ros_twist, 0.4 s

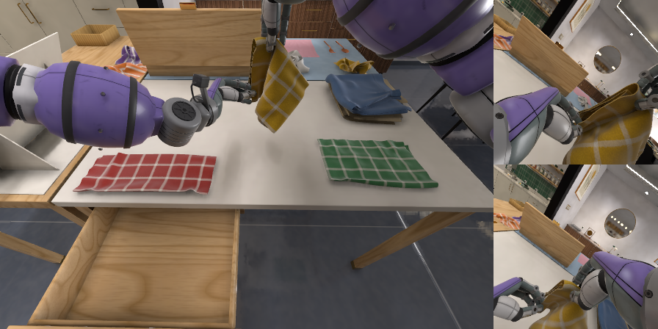R 621 -47 1112, 26 1 -97, 96 5 26, 1, tips 14 42 122, 21 57 125, 4 57 125, -13 53 121. L 634 -13 997, 37 -90 -26, -93 -38 0, 0, tips 16 -43 122, 21 -57 125, 4 -54 124, -13 -52 122. Base. Head 0 50. Camera 179 0 1253, 64 0 -77, 0 -100 0

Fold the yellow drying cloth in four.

right_twist: {linear: {x: 0.000, y: 0.001, z: 0.001}, angular: {x: 0.00, y: 0.00, z: 0.00}}
right_gripper: {position: 0.000}
right_thumb: {thumb_x: 0.000, thumb_y: 0.000, thumb_z: 0.000}
right_index: {index_x: 0.000, index_y: 0.000, index_z: 0.000}
right_middle: {middle_x: 0.000, middle_y: 0.000, middle_z: 0.000}
right_ring: {ring_x: 0.000, ring_y: 0.000, ring_z: 0.000}
left_twist: {linear: {x: 0.000, y: 0.004, z: 0.002}, angular: {x: 0.00, y: 0.00, z: -0.01}}
left_gripper: {position: 0.000}
left_thumb: {thumb_x: 0.000, thumb_y: -0.002, thumb_z: -0.001}
left_index: {index_x: 0.000, index_y: 0.000, index_z: 0.000}
left_middle: {middle_x: 0.000, middle_y: 0.000, middle_z: 0.000}
left_ring: {ring_x: 0.000, ring_y: 0.000, ring_z: 0.000}
cmd_vel: {linear: {x: 0.000, y: 0.000}, angular: {z: 0.000}}
head: {pan: 0.00, tilt: 0.00}
